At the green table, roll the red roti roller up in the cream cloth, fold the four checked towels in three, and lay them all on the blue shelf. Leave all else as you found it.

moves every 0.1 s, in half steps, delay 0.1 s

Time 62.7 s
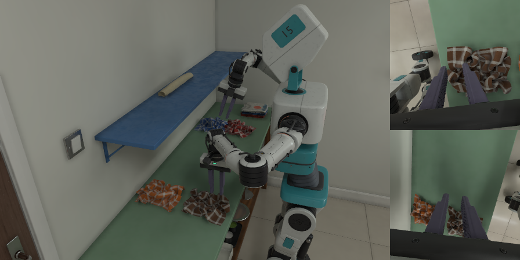C526 R531660613474596511590528465025e578602676 L516708524500600500407500536031e540633453

R504574439494500489500 L500520496
R503574441496500490500 L500522496
R502574440495500491500 L499524497
R500576439495500491500e459550459 L501526498
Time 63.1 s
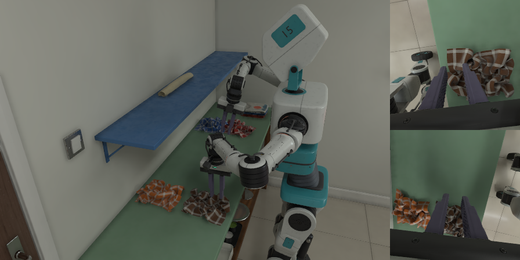C526 R531677600482598508591520465025e568608667 L516712523500600500407500536031e540634453

R500576439495498491500e462552456 L499526497
R500576439495498491500e468546454 L499528497
R499576441495500491500 L499528497
R497576440497500492500 L501526498
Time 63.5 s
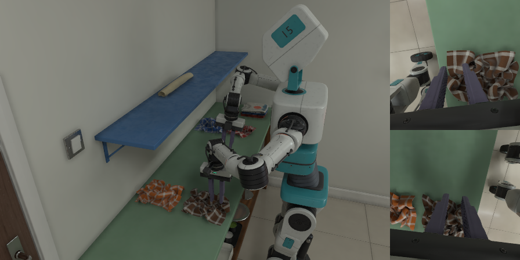C526 R531694587489599505593512465025e559619657 L516718523500600500407500536031e540635453

R499576441496500494500 L501528498
R499576441496500494500 L499528497
R496576442496500494500 L499526497
R496576442496500494500 L500526500
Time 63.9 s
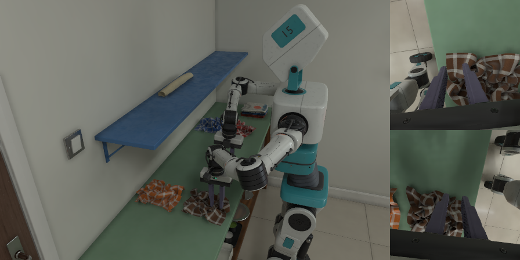C526 R531711574495600503593505464025e554630645 L516724522500600500407500536031e539636454

R496574444496500494500e494544443 L500526500
R495568450 L498524499
R496558457496500498500 L499522497
R498542469e502540468 L500516500
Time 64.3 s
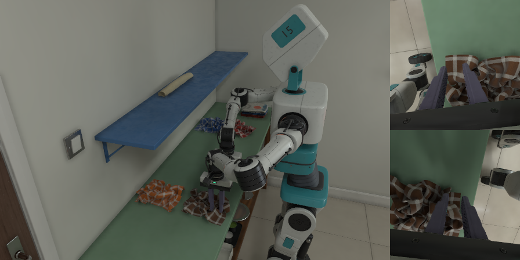C526 R530726562499600501593501464025e552640632 L515730522500600500407500536031e538638455

R498522484e503524488 L500512500
R500506496500500500500e502510496 L500506500
hold
hold
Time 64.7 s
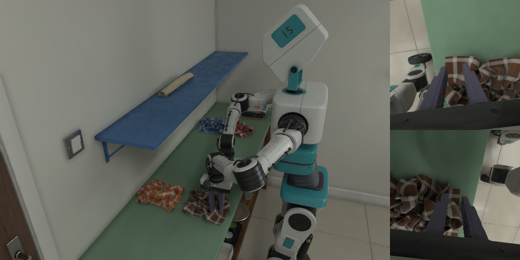C526 R529731559500600501593500464025e552646628 L515732522500600500407500536031e537638455

hold
hold
Re499502502 Le500502500
R500498500
Re498508504 L500498500e506516496
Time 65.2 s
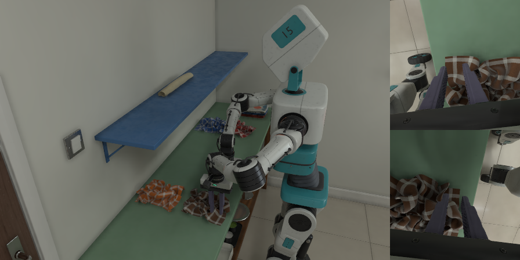C526 R529731559500600500593500464025e552646628 L515732522500600500407500536031e537638455

Re498512506 Le509522495
Re498518504 Le509526495
Re498514504 Le507528494
Re498516504 Le507530494
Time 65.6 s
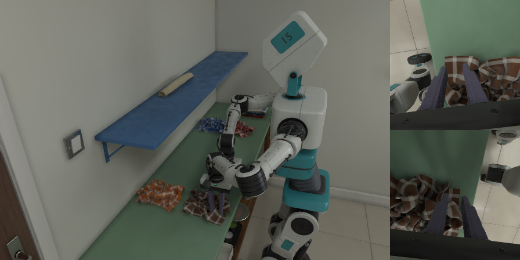C526 R529730559500600500593500464025e552649629 L515732522500600500407500536031e539642454

Re498520504 Le507534494
Re498520504 Le507534494
Re498520504 Le506534496
Re499520502 Le503534497
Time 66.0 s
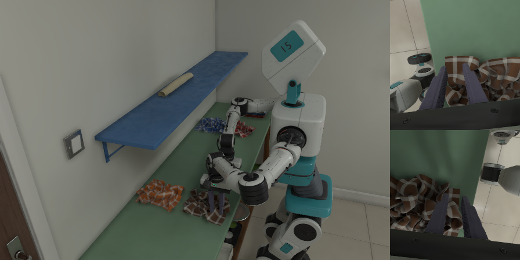C526 R529730559500600500593500464025e552653630 L515732522500600500407500536031e541649453

R500500500e499518502 Le503532497
Re499516502 Le503528499
Re499516502 L500502500e502526501
Re500514500 Le502522501
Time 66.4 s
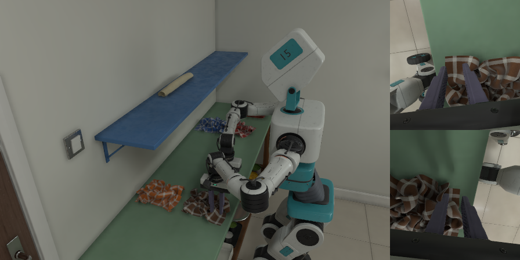C526 R529730559500600500593500464025e552657630 L515732522500600500407500536031e542656452

R500502500e500510500 L500502500e502516501
Re500506500 Le502508501
hold
hold
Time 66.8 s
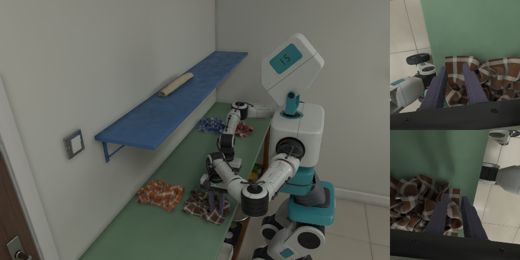C526 R529730559500600500593500464025e552659630 L515732522500600500407500536031e542660452

hold
hold
R501512498 L503510499500500500496
R501524498 L505522498
R500536496 L506532496
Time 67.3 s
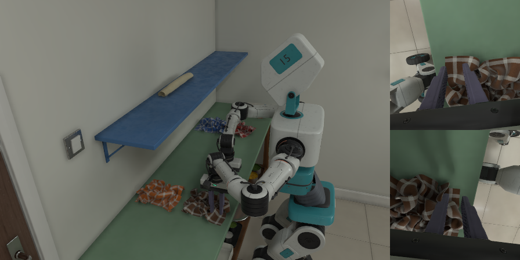C526 R529731559500600500593500464025e552659630 L516733522500600500407500536031e542660452

R498544495 L506538496
R497548497 L505540498
R494546498 L503540499
R494534500 L500532500
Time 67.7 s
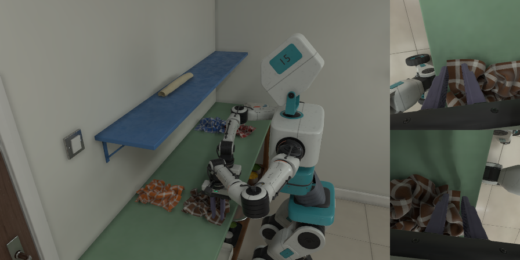C526 R529740558500600501593500464025e552664629 L517741521500600500407500536027e542662452

R496522500 L500520500
R496510500 L500510500
hold
L500500500
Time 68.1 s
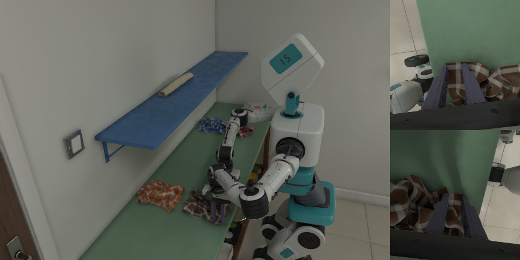C526 R528745558500600500593500464025e552667628 L517746521500600500407500536027e541663452

hold
R500502500
R500504500 L500502500
R500506500 L500504500
R500508500498500499500 L500506500
R500508500498500499497 L500506500500500500496
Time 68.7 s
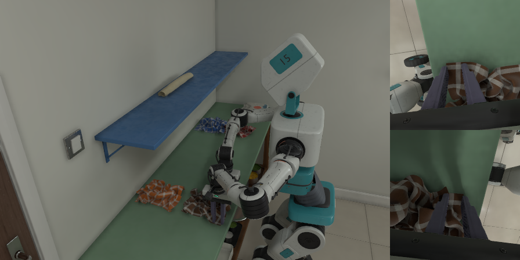C526 R528746558500600500593500464025e552667628 L517746521500600500407500536027e541663452

L500506500
L500506500500500500495
hold
R500506500
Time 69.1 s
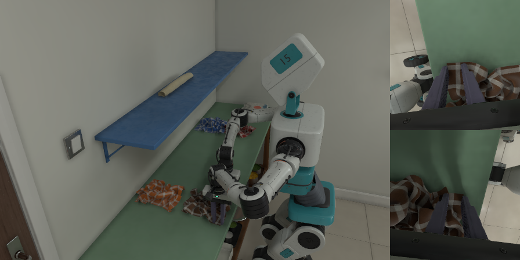C526 R528746558500600500593500464025e552668628 L517746522500600500407500536023e541663452

hold
L501506498501500498495
hold
R502506501501500498496
hold
